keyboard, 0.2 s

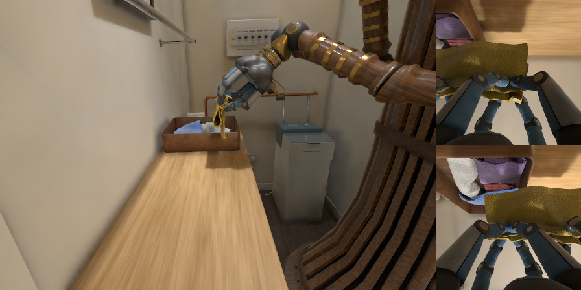R 20 133 851, -74 67 1, -48 -53 -70, 13, tips 0 -12 178, 10 -2 179, 0 21 179, -19 3 180. L 18 135 710, -74 67 0, 47 52 -71, 16, tips 0 17 177, 15 2 175, 0 -18 177, -17 -1 176. Base. Camera 1202, -1 36 93, 100 3 0

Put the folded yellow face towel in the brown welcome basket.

R> a16 f1 w38 x13 L> a16 f1 w39 x15 middle -1 1 0
